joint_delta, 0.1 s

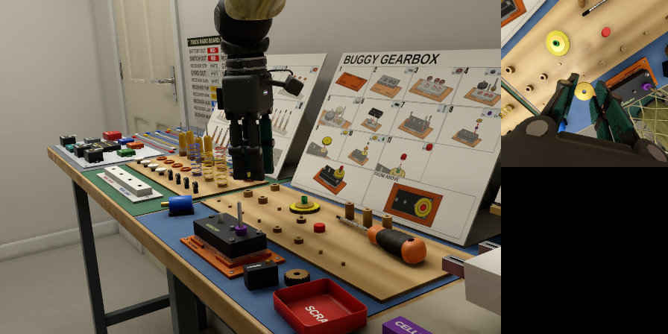R joints 105 23 60 88 -75 -66 -49, 815 -32 99, 1 0 -100, -95 -31 -1, 31. Torso joints 710. Camera 214 -556 291, 73 64 -24, 65 -76 -6

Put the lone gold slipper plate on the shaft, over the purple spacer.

R535537472578501519711494 T501
